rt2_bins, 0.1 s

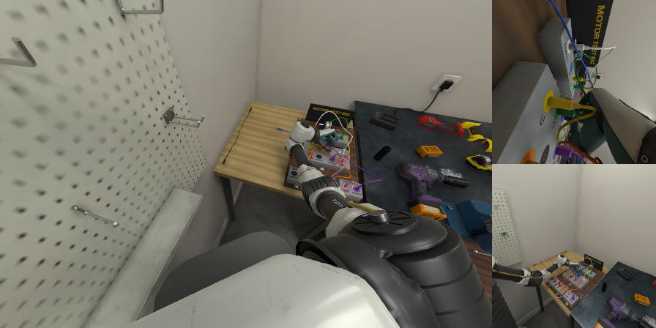R 400 -622 68, -65 -49 -58, 54 -84 10, 0, tips 15 37 107, 18 57 109, 7 45 63, -10 44 55, -22 42 51. Base. Head -22 53. Camera 61 -31 666, 55 -22 -81, -37 -93 0

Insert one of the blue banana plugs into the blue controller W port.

0 127 128 127 127 126 133 255 128 128 128 128 128 128 128 128 128 128 128 128 128 128 128 128 128 128 128 128
